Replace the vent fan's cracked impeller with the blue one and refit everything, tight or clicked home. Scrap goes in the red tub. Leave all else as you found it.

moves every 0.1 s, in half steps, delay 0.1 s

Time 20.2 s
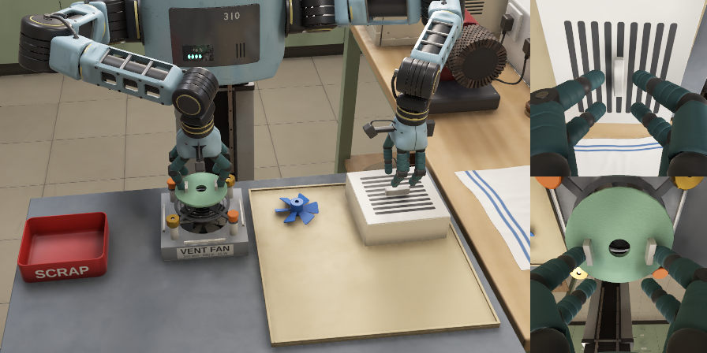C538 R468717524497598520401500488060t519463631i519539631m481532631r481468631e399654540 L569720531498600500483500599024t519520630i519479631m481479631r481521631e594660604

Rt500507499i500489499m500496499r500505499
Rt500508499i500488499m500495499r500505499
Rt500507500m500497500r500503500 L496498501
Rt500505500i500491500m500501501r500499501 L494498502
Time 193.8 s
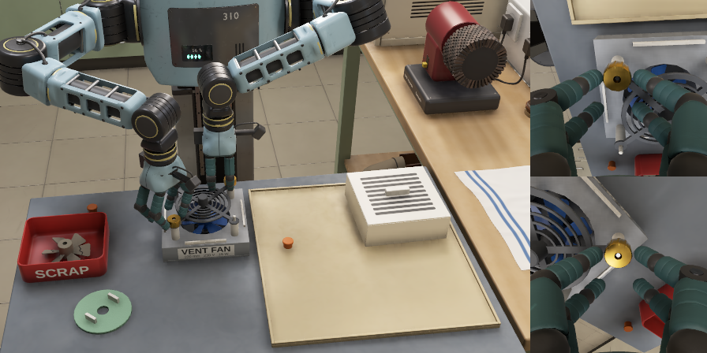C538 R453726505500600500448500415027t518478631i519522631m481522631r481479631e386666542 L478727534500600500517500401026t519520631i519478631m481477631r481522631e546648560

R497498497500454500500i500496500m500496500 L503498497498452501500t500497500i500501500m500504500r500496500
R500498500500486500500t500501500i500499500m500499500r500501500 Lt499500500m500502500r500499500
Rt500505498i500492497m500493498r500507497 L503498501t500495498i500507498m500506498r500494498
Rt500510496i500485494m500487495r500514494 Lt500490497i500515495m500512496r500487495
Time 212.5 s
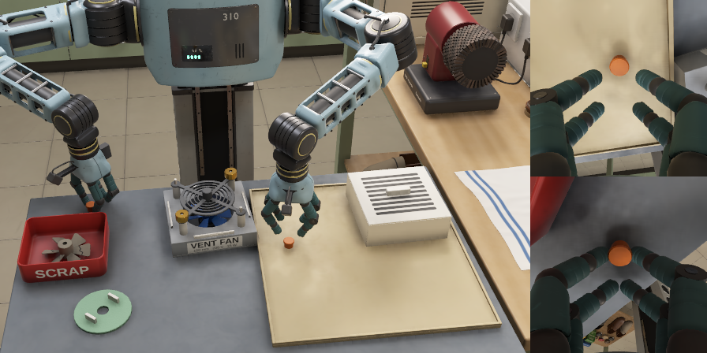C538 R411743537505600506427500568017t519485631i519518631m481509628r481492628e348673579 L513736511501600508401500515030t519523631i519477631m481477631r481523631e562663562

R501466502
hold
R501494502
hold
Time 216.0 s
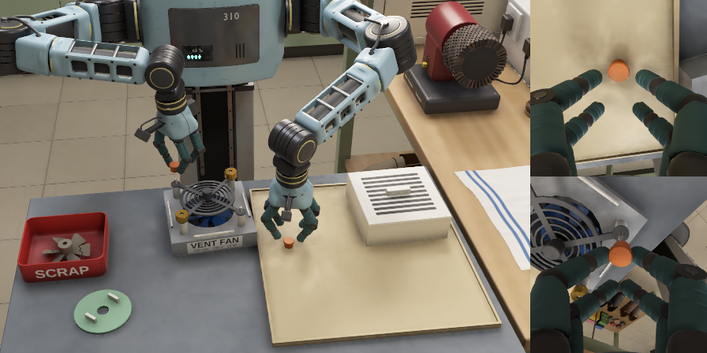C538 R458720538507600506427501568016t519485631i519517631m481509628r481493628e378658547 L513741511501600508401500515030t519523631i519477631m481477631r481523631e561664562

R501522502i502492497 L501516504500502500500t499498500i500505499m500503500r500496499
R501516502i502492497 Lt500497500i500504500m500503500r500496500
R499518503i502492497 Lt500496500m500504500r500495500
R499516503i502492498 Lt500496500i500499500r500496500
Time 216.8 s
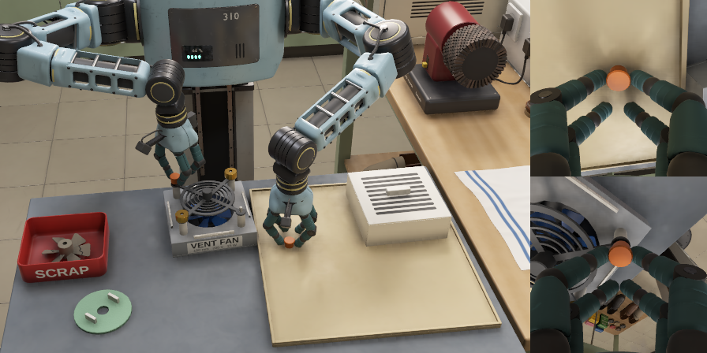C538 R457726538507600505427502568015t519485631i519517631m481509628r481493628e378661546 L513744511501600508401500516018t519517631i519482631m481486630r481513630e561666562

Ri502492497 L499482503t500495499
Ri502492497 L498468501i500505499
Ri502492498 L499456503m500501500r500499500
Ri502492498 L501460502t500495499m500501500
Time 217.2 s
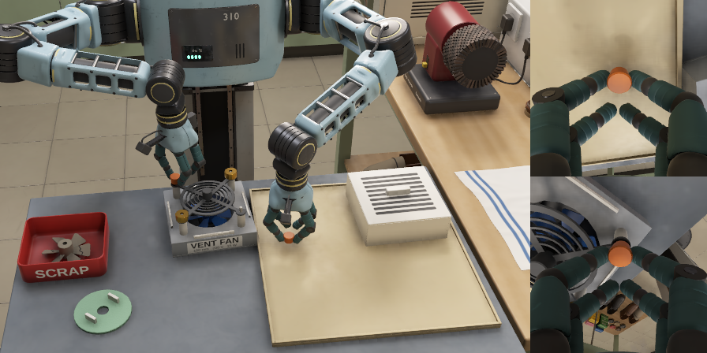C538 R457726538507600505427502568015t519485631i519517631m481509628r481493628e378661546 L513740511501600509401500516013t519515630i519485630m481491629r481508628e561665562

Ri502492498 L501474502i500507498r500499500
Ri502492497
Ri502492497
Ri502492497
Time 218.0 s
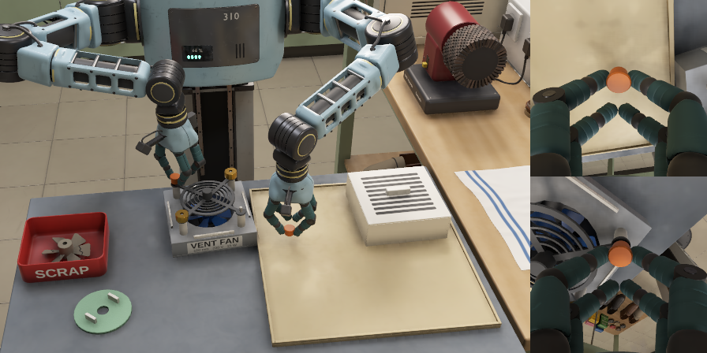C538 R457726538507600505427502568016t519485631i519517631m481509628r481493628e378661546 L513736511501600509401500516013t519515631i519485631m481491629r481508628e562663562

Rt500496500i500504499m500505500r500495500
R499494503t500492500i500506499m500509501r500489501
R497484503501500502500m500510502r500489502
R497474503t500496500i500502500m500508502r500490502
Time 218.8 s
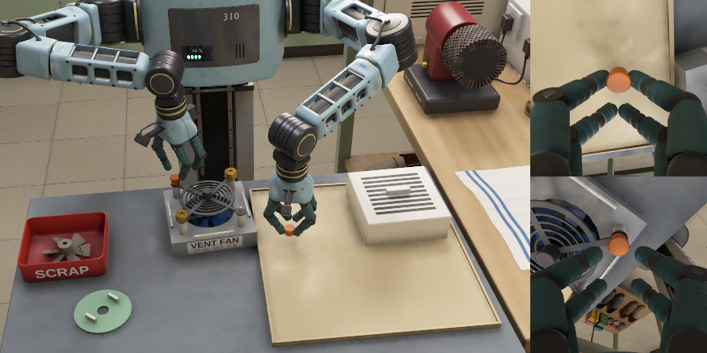C538 R457721538506600506427501568027t519479631i519522631m481520631r481481631e378660547 L513736511501600509401500516013t519515631i519485631m481491629r481508628e562663562

Rt500504500i500496500m500496500r500504500
Rt500504500i500496500m500496500r500505500
Rt500504500i500496500m500496500r500505500
Rt500504500i500496500m500496500r500505500
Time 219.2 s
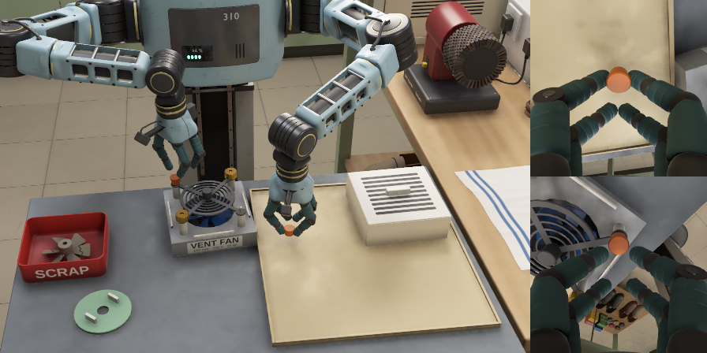C538 R457721538506600506427500568017t519484631i519517631m481515631r481485631e379659547 L513736511501600509401500516013t519515631i519485631m481491629r481508628e562663562

R501506502t500504500i500496500m500496500r500505500
R501512502t500504500i500496500m500496500r500505500
R499518503t500504500i500496500m500496500r500505500
R498518501t500504500i500496500m500496500r500505500
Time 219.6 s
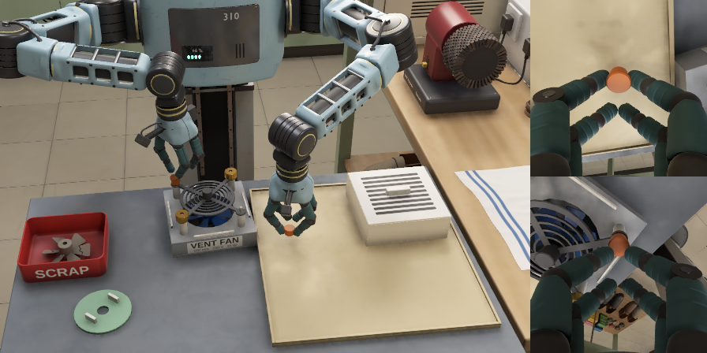C538 R457722538506600506427500568008t519489631i519513631m481511631r481491631e379660546 L513736511501600509401500516013t519515631i519485631m481491629r481508628e562663562

R498516501t500504500i500496500m500496500r500504500
R499520503t500499500i500495500m500496500
R499526503m500496500
R498526501t500501500i500499500m500498500
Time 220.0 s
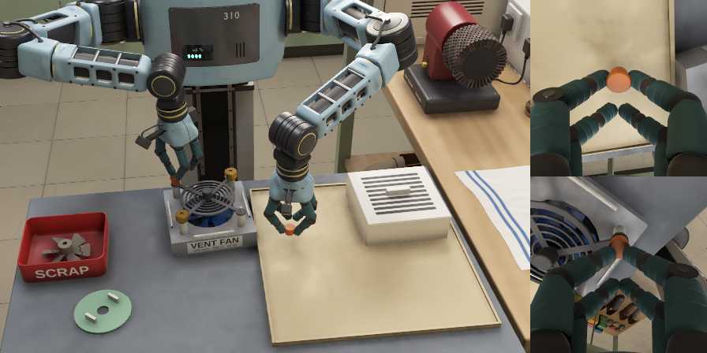C538 R457723538505600505427501568005t519490631i519511631m481508631r481494632e379660546 L513736511501600508401500516013t519515631i519485631m481491629r481508628e562663562

Rt500508497i500489495m500488494r500513494
R499518498t500516493i500478489m500477486r500524486e500502500
R498506501t500521489i500470482m500470479r500531478
R498494501t500518491i500473485m500475483r500526482
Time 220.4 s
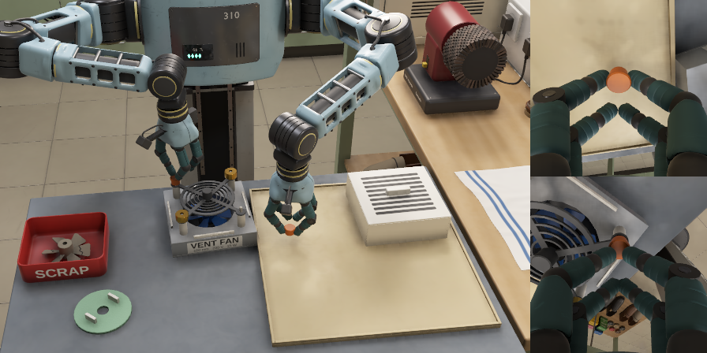C538 R457723538505600505427501568004t518491630i519511630m481506631r481495631e379660546 L513736511501600508401500516013t519515631i519485631m481491629r481508628e561663562

R498486501t500506497i500487494m500490493r500510493
R499482503t500492500i500505499m500510499r500489499
R500482504t500486502i500511501m500517501r500482501
Rt500485503i500515503
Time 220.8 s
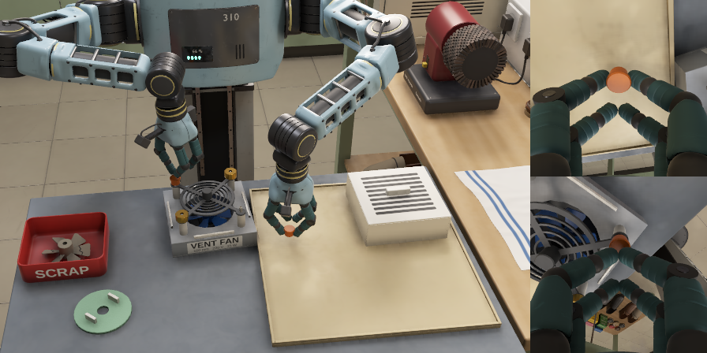C538 R457722538506600506427500568005t518489629i519510629m481509629r481492630e379659547 L513736511501600509401500516013t519515631i519485631m481491629r481508628e562663562

Rm500510501
hold
Rr500498500
hold
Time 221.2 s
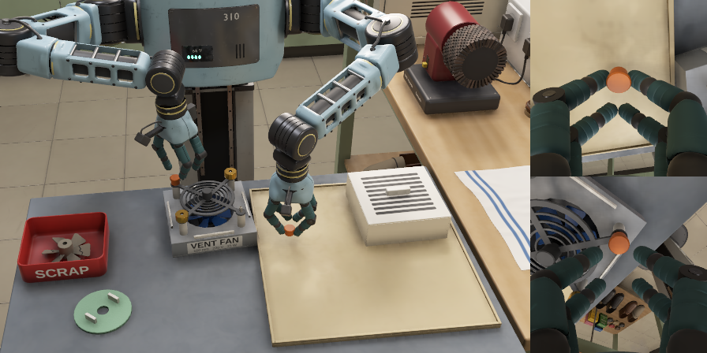C538 R457721538506600506427500568028t518478631i519522631m481522631r481478631e379659547 L513736511501600509401500516013t519515631i519485631m481491629r481508628e562663563

hold
R499500503
R498500501
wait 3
R499516503
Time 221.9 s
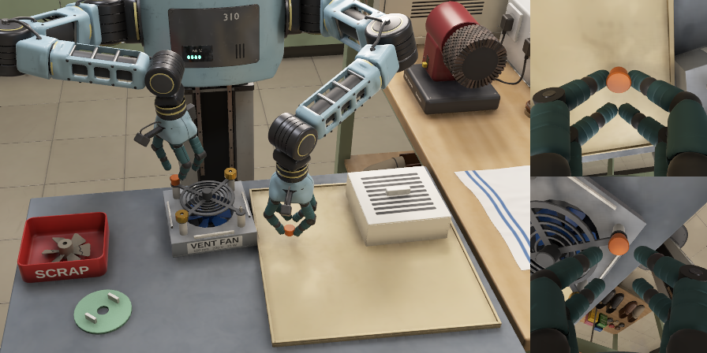C538 R457721538506600506427500568028t518477631i519522631m481522631r481478631e379659547 L513736511501600509401500516013t519515631i519485631m481491629r481508628e562663563

R499530503t500506500i500495500m500495500r500506500
R499528503500502500500
R501516502t500505500i500495500
Rt500502499i500497499m500498499r500503499
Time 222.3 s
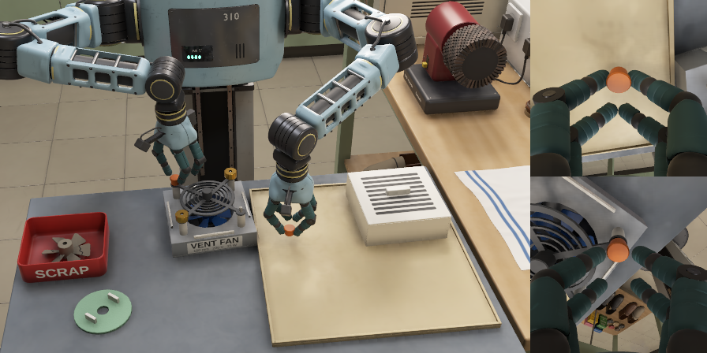C538 R457725538506600506427500569021t518482631i519519631m481519631r481481631e379661546 L513736511501600509401500516013t519515631i519485631m481491629r481508628e562663563

Ri500497499m500498499r500502499
Rt500503499i500496499m500497499r500503499
hold
R501494502
R499490503
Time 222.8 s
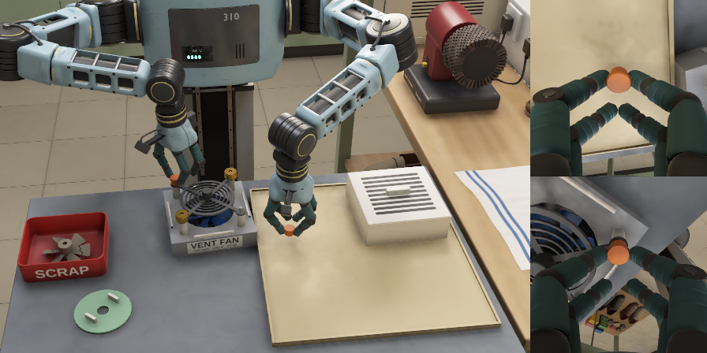C538 R457725538506600506428500569018t518483631i519517631m481516630r481485630e379661546 L513736511501600509401500516013t519515631i519485631m481491629r481508628e562663563

R499486503
R499482503
R501478502
R501478502t500499500i500501500m500501501r500498501
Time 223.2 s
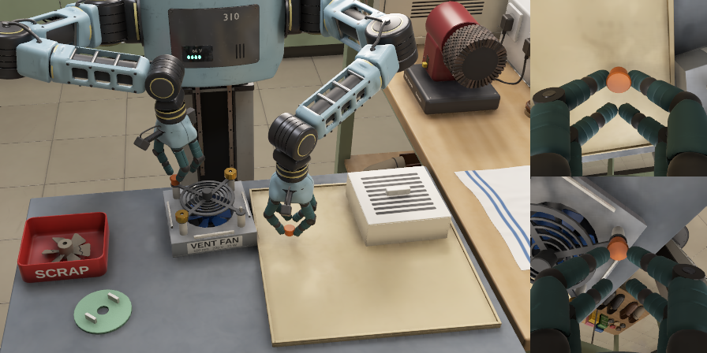C538 R457723538506600506428500569014t518485631i519515631m481515630r481486630e378660547 L513736511501600509401500516013t519515631i519485631m481491629r481508628e562663563

R501482502
hold
hold
hold
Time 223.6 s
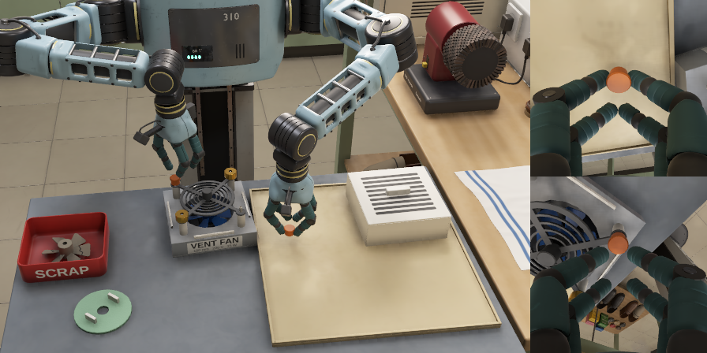C538 R457720538506600506428500569016t518484631i519516631m481516631r481484631e378659547 L513736511501600509401500516013t519515631i519485631m481491629r481508628e562663563

hold
R501498502t500493500i500507500m500507500r500493500 L497466503
R499496496500502500500 L491432506
R490496474500510500500t500483500i500517500m500517500r500482500 L470400512
R479498444499520498500t500476500i500524500m500524500r500475500 L445394520
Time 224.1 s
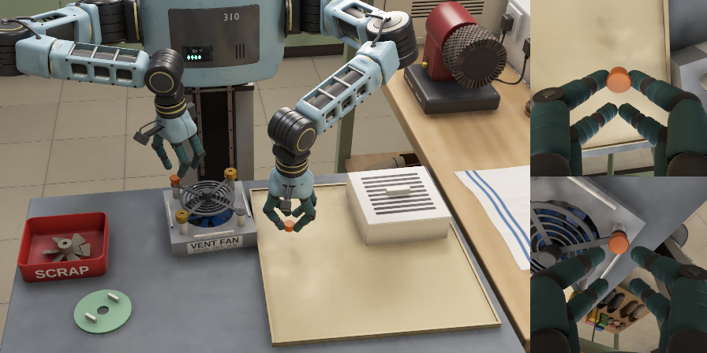C538 R457720538506600506428500569026t518478631i519521631m481521631r481480631e378659547 L513732511501600508401500516013t519515631i519485631m481491629r481508628e562661563

R469500407497536499500i500521500m500521500 L414418528e454458486
R461500382497550499500t500489500 L394454532
R455500367497564497500 L398482530
R455500361496572495500 L418494527502500499500
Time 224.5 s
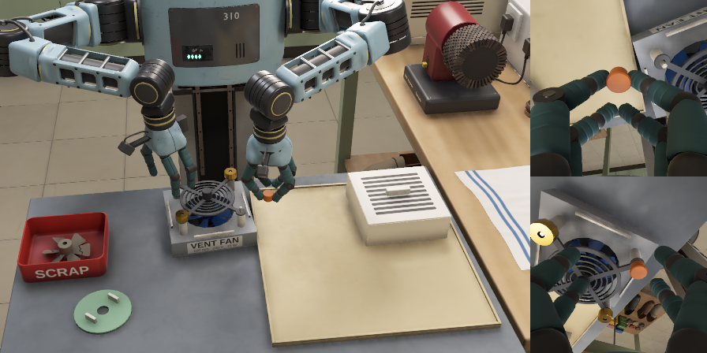C538 R452720524507600505442501581071t518456631i519543631m481543631r481457631e377660548 L500717515502600508401500516013t519515631i519485631m481491629r481508628e556654562

R454498359496580495500e512502493 L453498517
R453496357496584495500 L480500510
R451496356497584493500
R451498356496584491500
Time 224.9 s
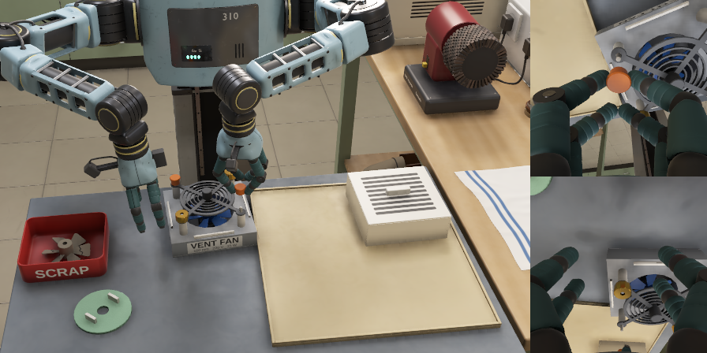C538 R444720499511599500484502599074t518455631i519545631m481545631r481455631e378661547 L489716518502600509401501516013t519515631i519485631m481491629r481508628e549653559

R449508357498580490500
R449520363498574490500
R456546386499562492500
R466566415498550494500
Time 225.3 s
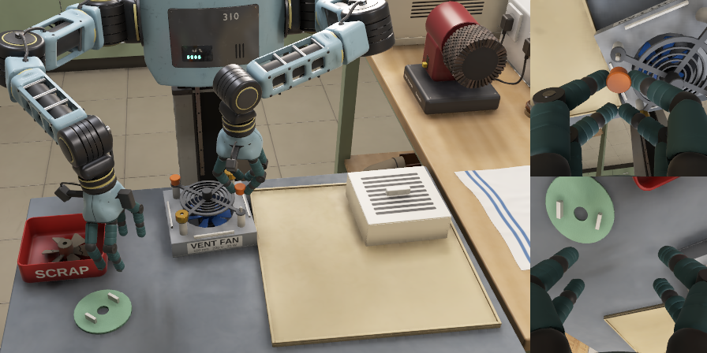C538 R435721473516599494532501595074t518455631i519545631m481545631r481455631e387664542 L489716518502600509401501516013t519515631i519485631m481491629r481508628e549653559

R480574450497532497500
R491566478497518499500
R498544494
hold
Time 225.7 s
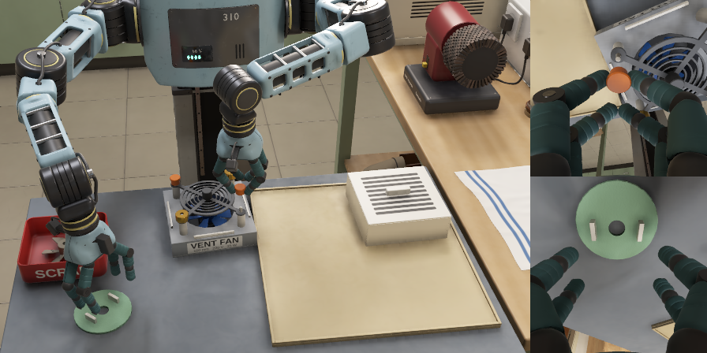C538 R431733461517598491553499585074t518455631i519545631m481545631r481455631e395671539 L489716518502600509401501516013t519515631i519485631m481491629r481508628e549653559

hold
hold
hold
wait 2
R501496504
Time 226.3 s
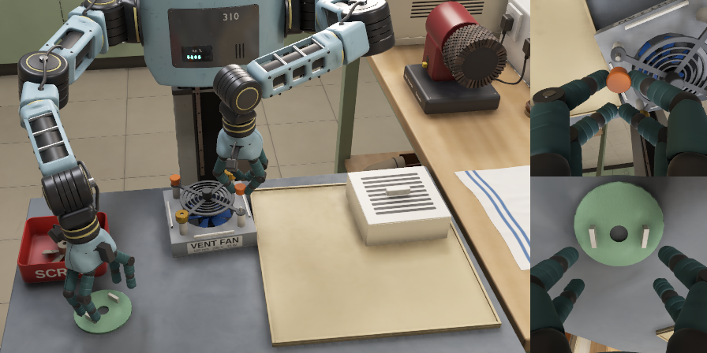C538 R431736461517598490554500584074t518455631i519545631m481545631r481455631e395672539 L489716518502600509401501516013t519515631i519485631m481491629r481508628e549653559

hold
hold
hold
R503518503 L502516499
R503536503500502500500 L502532499498500501500
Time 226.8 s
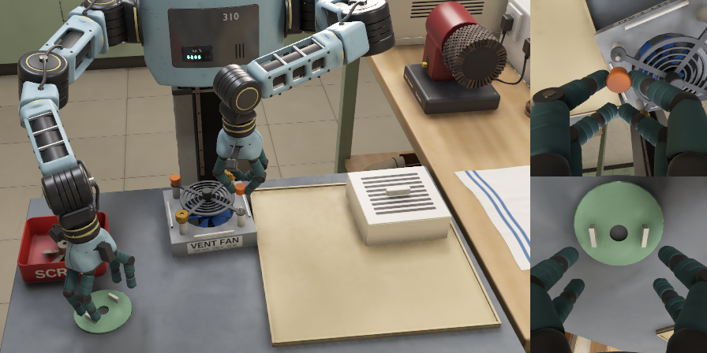C538 R431736461517598490554500584074t518455631i519545631m481545631r481455631e395672539 L489716518502600509401501516013t519515631i519485631m481491629r481508628e549653559

R503544503 L502542499
R501538504t500506500i500495500m500495500r500506500 L502540499
R501522504t500510500r500510500 L503528501
Rt500505500i500495500m500495500r500504500 L501520502
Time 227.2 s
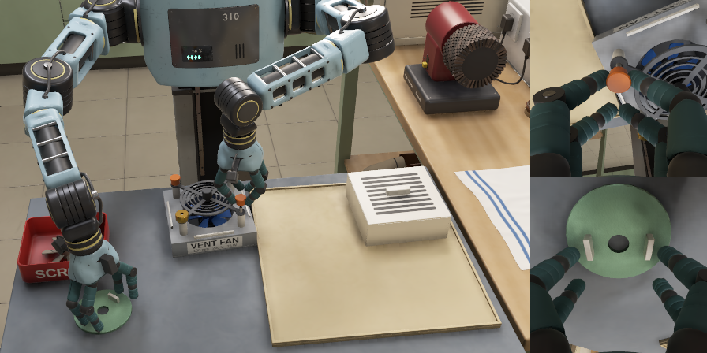C538 R431743461517598490554500584069t518458631i519543631m481543631r481458631e397675538 L489723517502600509401500516013t519515631i519485631m481491629r481508628e549656558

Rt500505500i500495500m500495500r500505500 L501516504
Ri500495500m500495500 L501518504
Rt500501500i500498500m500499500r500501500 L501514502
Rt500504500i500493500m500495500r500506500
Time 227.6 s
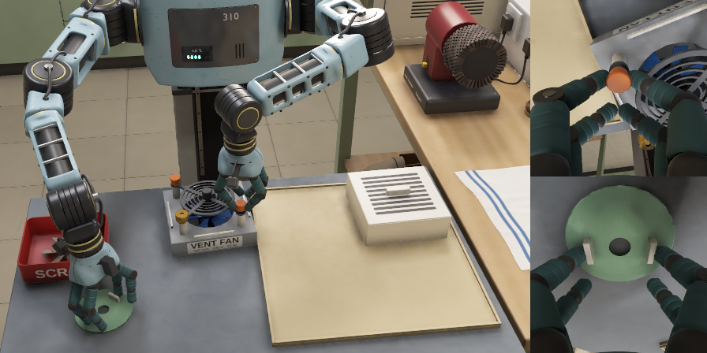C538 R431743461517598490554500584061t518463631i519540631m481538631r481463631e397676538 L489727518502600508401500516013t519515631i519485631m481491629r481508628e549658558

Rt500506499i500490499m500493499r500508499
Rt500507499i500489499m500492499r500508499
R501488504t500508499i500489499m500493499r500506499
R501474504
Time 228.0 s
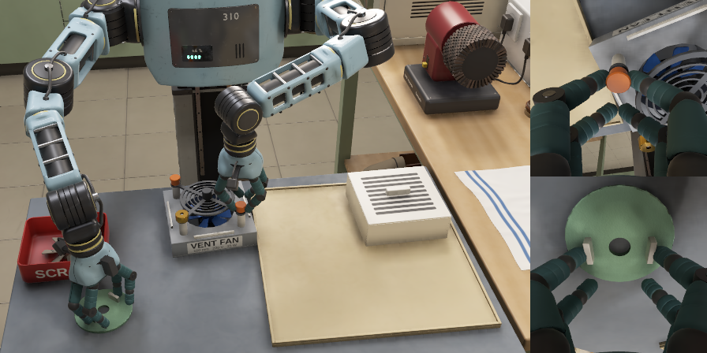C538 R431743461517598490554500584059t518464631i519539631m481531630r481470631e397676538 L489727517502600508401500516013t518514630i519485631m481491629r481508628e549658558

R500460504t500506500i500491500m500500501r500501500
R500456504t500505500i500493500m500503501r500498501
R501466502t500504500i500494500m500504501r500496501 Li499508497m500501500r500499500
Rt500503500i500494500m500504500r500496500
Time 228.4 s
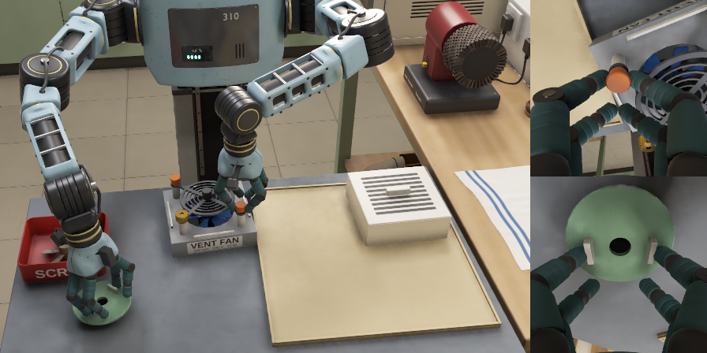C538 R431737461517598489554500584060t518464631i519540631m481530631r481471631e396673539 L489727517502600508401500516013t518514630i519485631m481491629r481507628e549658558

Ri500495500r500496500
Rt500503500m500503500
R501498504t500506499i500490499m500497499r500503499
Rt500507499i500488499m500495499r500506499 Lt500497499i499506498
Rm500494499 Lt500499500i500502499
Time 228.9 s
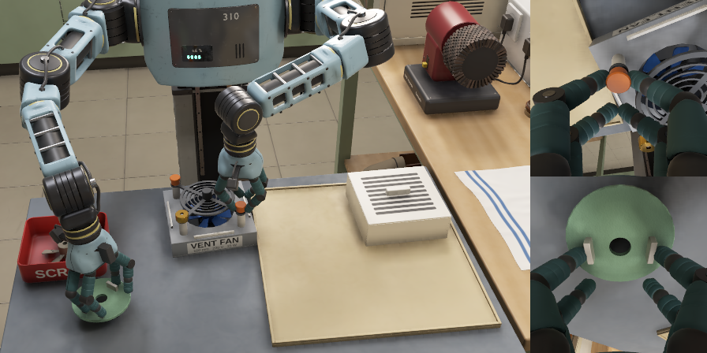C538 R431736461517598490554500584060t518464631i519540631m481533631r481468631e396673539 L489727517502600508401500516013t518514630i519485631m481492629r481507628e549658558

Rm500497500r500503500 Lt500501500i500499500m500499500r500501500
Rt500505499i500491499m500501500r500499500 Lt500503500i500497500m500496500r500504500
Rt500504500i500492500m500503501r500497501 L501498504t500506500i500495500m500494500r500506500
Ri500493500m500504501r500496501 L501486504t500509501i500493500m500489502r500511502
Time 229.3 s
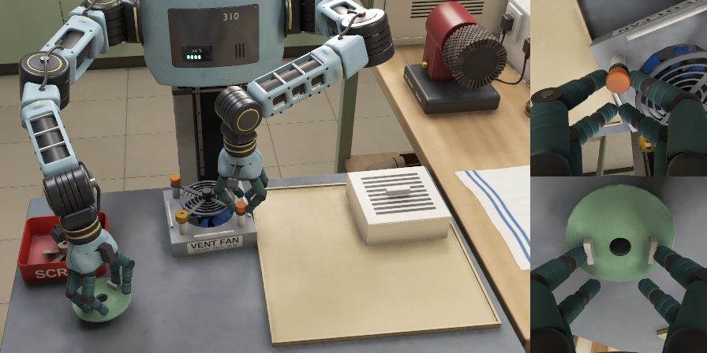C538 R431736461517598490554500584060t518464631i519540631m481529630r481473630e396673539 L489727517502600508401500516016t518515630i519483631m481491629r481508628e549658558

Rt500503500i500494500m500504501r500496501 L501474504t500510501i500495500m500490502r500511502
Rr500497500 L501466504t500504500m500492501r500509502
Rm500501500r500499500 L501468504t500496500i500504500m500503501r500499502
Rt500506499i500490499m500496499r500503499 L501478504t500495500m500503501r500498501
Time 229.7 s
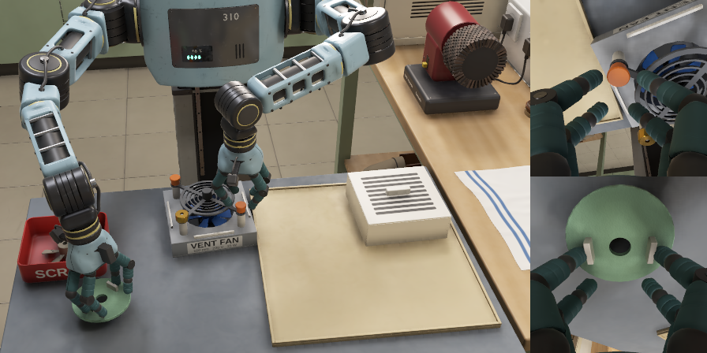C538 R431736461517598490554500584060t518463631i519540631m481533631r481468631e396673539 L489724518502600508401500516031t518525631i519477631m481480630r481519630e549657558

Rt500507499i500488499m500495499r500505499 L503488501t500496500r500496500
Rm500495499r500505499 Lt500495500i500504500m500505500r500495500
Rt500506500i500490499m500499500r500502500 Li500504500m500505500
Rt500505500i500492499m500502500r500498500 Lt500495500i500504500m500505500r500496500
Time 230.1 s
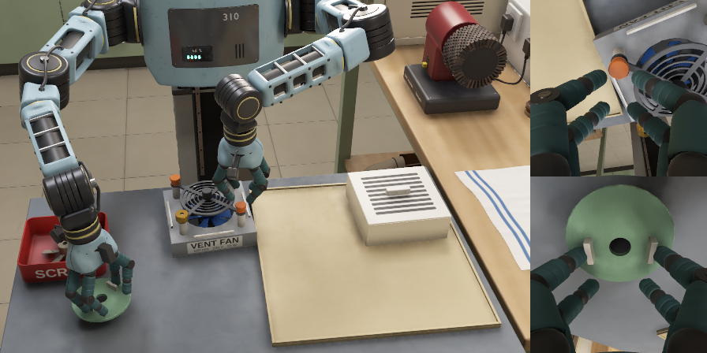C538 R431736461517598490554500584059t518464631i519540631m481529630r481472630e396673539 L489721518502600508401500516020t518519631i519482631m481484631r481516631e550656559

Rt500504500i500493500m500504501r500496501 Lt500495500i500504500m500505500r500495500
Rt500504500i500494500 L501504502t500495500i500504500m500505500r500495500
Rt500503500m500503501r500497501 L501508502t500495500i500504500m500505500r500495500
Ri500494500 L501514502t500495500i500504500m500505500r500495500
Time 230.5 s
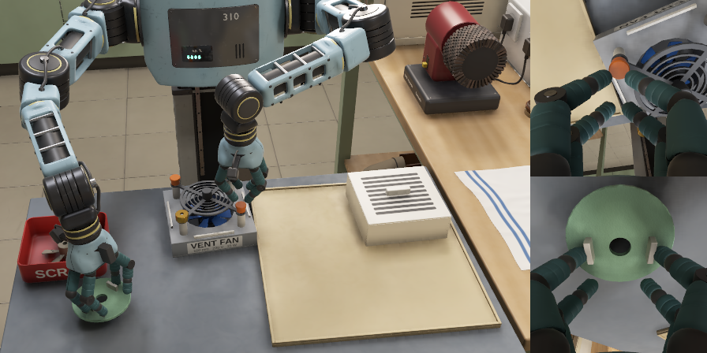C538 R431736461517598490554500584060t518464631i519540631m481532631r481470631e396673539 L489721518502600508401500516009t518512631i519487631m481490631r481511631e550656559

Rt500505500i500492500m500500499r500500499 L501518504t500495500i500504500m500504500r500495500
Rt500507499i500489499m500496499r500504499 L501518504t500495500i500504500m500503500
Ri500488499m500495499r500505499 L501522504t500499500i500501500m500502499r500498499
L503526503t500495497i500509496m500509495r500492495
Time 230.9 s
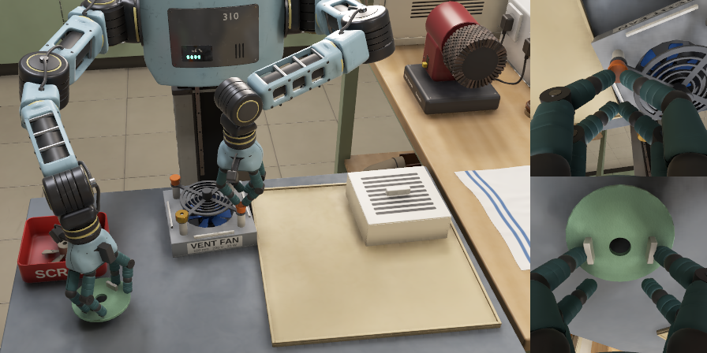C538 R431736461517598489554500584060t518464631i519540631m481532631r481469631e396672539 L489723518501600508401500516003t518508631i519489631m481493632r481507632e550656558

Rt500505499i500490499m500499500r500501500 L505530502i500509496
Ri500492499m500503500r500498500 L505530502r500492496
Rt500504500i500493500r500496501 L503526503
Rt500503500i500494499m500504500 L503516503e495502498
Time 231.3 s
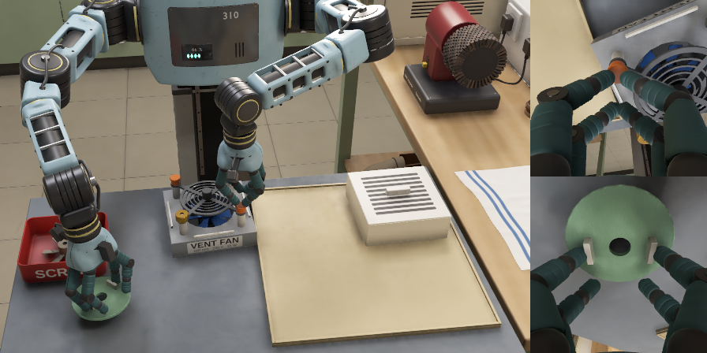C538 R431736461517598489554500584060t518464631i519540631m481529630r481472630e396673538 L489723518501600506401500516003t518509630i519489630m481494631r481506630e550657558

Ri500494500m500503501r500496501 L505502502i500509498m500508497
Rr500498500 L505494502t500499500i500504499m500502499r500498499
Rt500505500i500491500m500499500r500501500 L503486503504500500500t500507501i500495500m500491500r500508500
Rt500507499i500489499m500495499r500505499 Lt500513501i500488501m500484501r500515501
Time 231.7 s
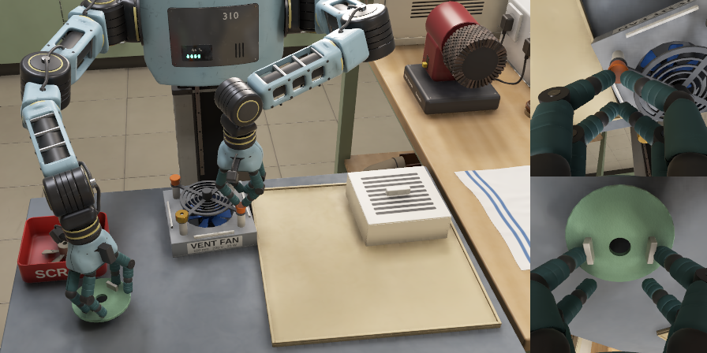C538 R431736461517598490554500584060t518463631i519540631m481533631r481468631e396673538 L489723517501600507401500516003t518509630i519490630m481494631r481507630e549656559

Ri500488499 L502488506m500485500r500515500
Ri500489499 Lm500490500r500510500
Rt500505500i500491499m500501500r500499500
Ri500492499m500503500r500497500 Li500498500
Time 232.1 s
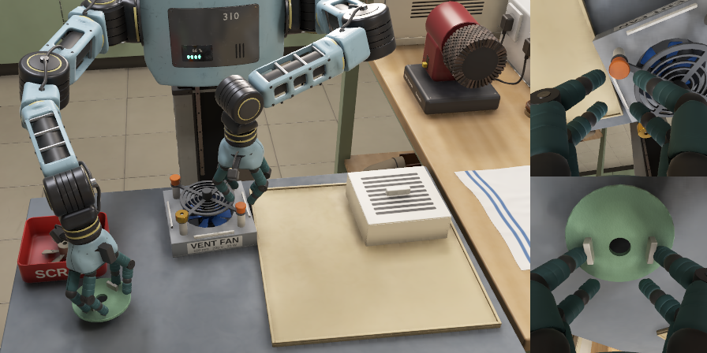C538 R431736461517598490554500584059t518464631i519539631m481529630r481472630e396672539 L489721518501600508401500516026t518522631i519479631m481479631r481521631e550655559

Rt500504500i500494499m500504500r500496500 L501502502
Rt500504500i500495500m500504501r500496500 L501516502
Rt500503500 L500530504t500494500i500505500m500505500r500496500
Rt500505500i500491500m500499500r500501500 L500528504
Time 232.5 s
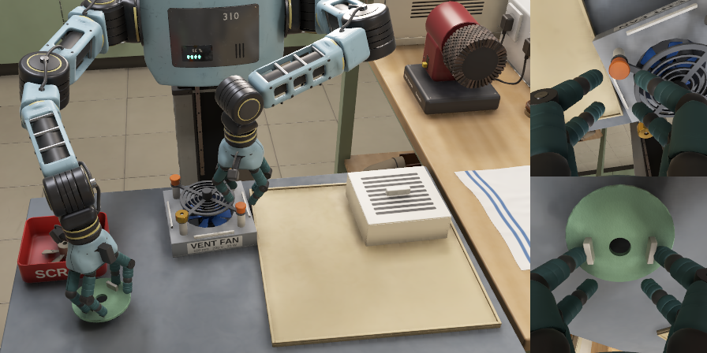C538 R431736461517598490554500584060t518463631i519540631m481532630r481469630e396672539 L489722518501600509401500516028t518522631i519478631m481478631r481522631e550656559

Rt500507499i500488499m500495499r500505499 L501516504500502500500i500505500m500505500r500496500
Li500501500m500501500r500499500
Rm500496500r500504500 Lt500497499i500503499m500502499r500498500
Rt500506500i500490500m500500501r500500501
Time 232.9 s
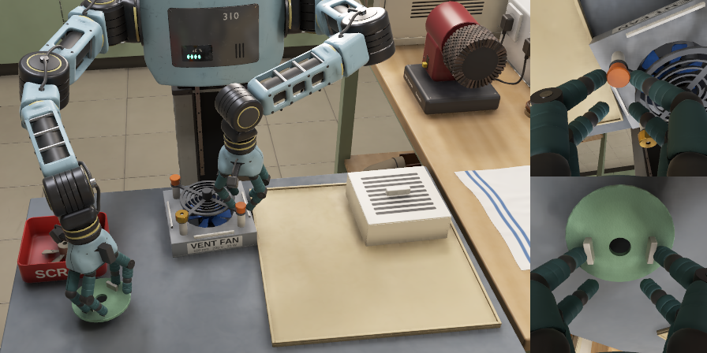C538 R431736461517598490554500584059t518464631i519539631m481530630r481472630e396672539 L489726518501600509401500517019t518517632i519482631m481483631r481519631e549657558

Rt500505500i500492500m500502501r500497501 Lt500496499i500504499m500503500r500497500
Rt500504500i500493500m500504501r500496501 L501496502m500502500
Rt500503500i500494499r500496500 L501492502
Rm500503500 L501488502
Ri500495500m500503500r500498500 L503482501
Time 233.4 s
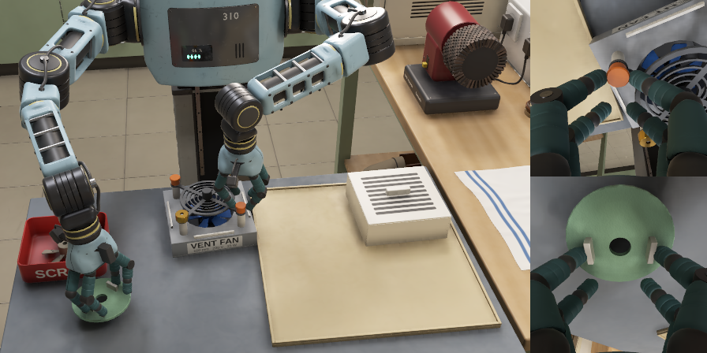C538 R431736461517598490554500584060t518464631i519540631m481532631r481469631e396672539 L489725518501600509401500517018t518517631i519482631m481485630r481516631e549657558

Rt500506500i500491500m500498500r500502500 L503476503
Rt500507499i500488499m500495499r500505499 L501474504i500504499m500501500
L501482504t500502500i500499500m500499500r500501500
Ri500489499r500503500 Li500499501m500499501
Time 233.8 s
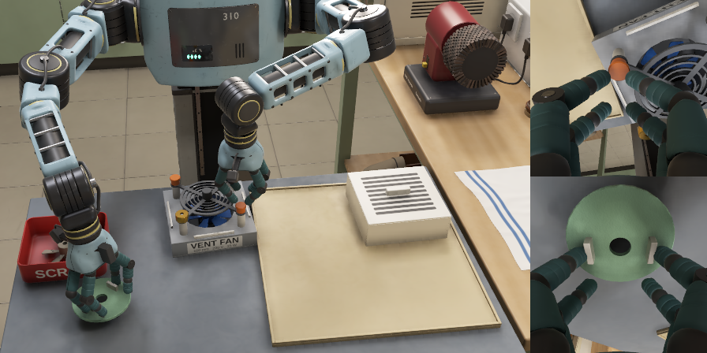C538 R431736461517598490554500584060t518464631i519540631m481531631r481470631e396672539 L489722518501600509401500517012t518514631i519485631m481485630r481516631e550656559

Rt500505500i500491500m500501500r500499501
Rt500504500i500493500m500503501r500497501
Rm500504501r500496501
R500492504t500503500i500494500m500504500r500496500 Lt500506501i500494500m500494500r500506501
R502466506i500495500 L501496502t500507500i500493499m500493499r500507500
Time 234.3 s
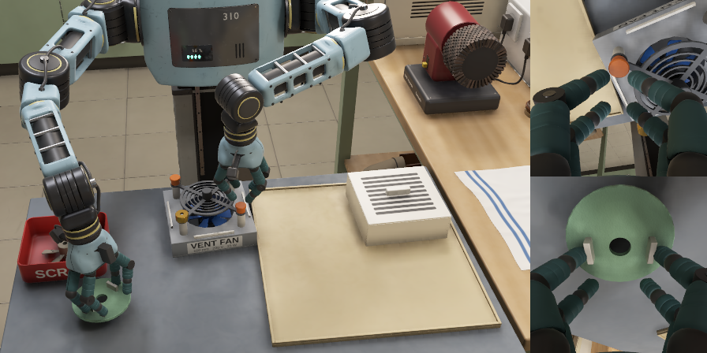C538 R431736461517598490554500584060t518464631i519540631m481531631r481470631e396672539 L489721518501600509401500517016t518516631i519484631m481484631r481516631e550655559

R506436510500502500500t500504500i500494500m500501500r500499500 L506494504498498501500t500504500i500496500m500496500r500504500
R518406527500510500500t500507499i500489499m500496499r500504499 L533488508497486499500i500499500r500501500
R532396547500518500500i500488499m500495499r500506499 L569484515497470499500
R551412574503528501500t500507499m500495499e461440522 L610486521497444497500
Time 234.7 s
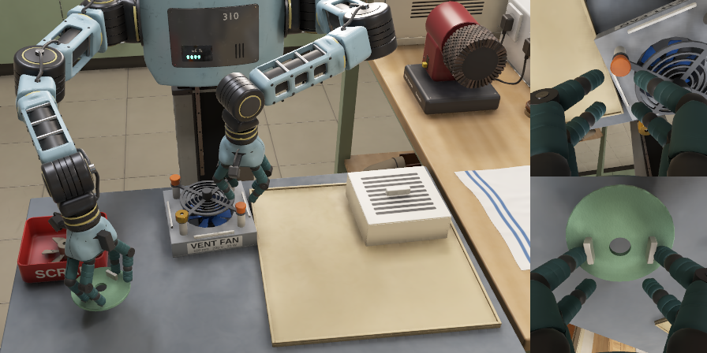C538 R432727462517598489556500583060t518464631i519540631m481533631r481468631e393668539 L491720518501600508401500514026t518522631i519479631m481479631r481522631e551655559

R569440595503536501500t500506499i500490499m500498500r500502500e465450521 L637492525496420495500e600484561
R579470610503542501500t500505500i500491500m500502501r500498501 L651496528495398493500e603486573
R581488616503546501500t500504500i500493500m500503501r500496501 L654498529497386493500e597490581
R580496619504550499500t500503500m500504501 L651500528495378493500e591500586
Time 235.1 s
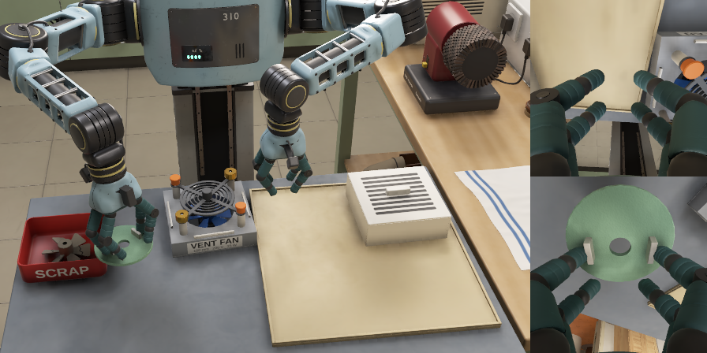C538 R442715476513598486571500570060t518464631i519540631m481529630r481472630e386658543 L512718521500600505404502472026t518521631i519479631m481479631r481521631e568652570

R580500619504550499500i500494499r500497500 L649500528496376495500e581506588
R581500621502550499500m500503500r500497500 L651500528496376495500
R580500619502548499500t500504500i500493500m500501500r500499500 L654500529497380497500
R577502616501542497500t500506499i500489499m500496499r500504499 L649502528497392497500
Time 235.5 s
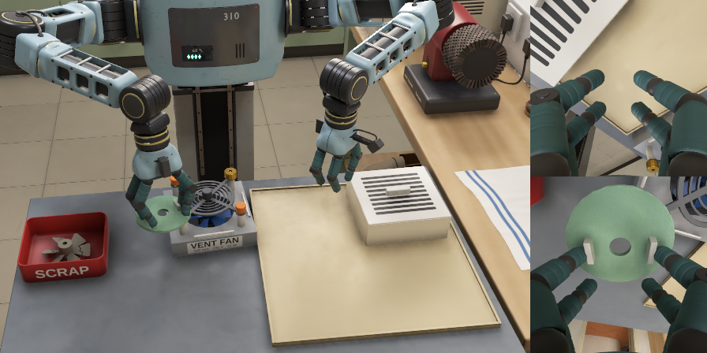C538 R456715496508598483589500546060t518464631i519540631m481533631r481468631e386653545 L538718526499600502448502414026t518521631i519479631m481479631r481521631e584653586

R570504605501534497500t500507499i500488499m500495499r500505499 L640506526497406497500
R557510587501524497500m500495499r500505499 L612514522499432498500
R542514567502516499500t500506500i500490500m500499500r500501500 L580520515501456497500
R525512540t500505500i500492500m500502501r500498501 L542518509501476497500
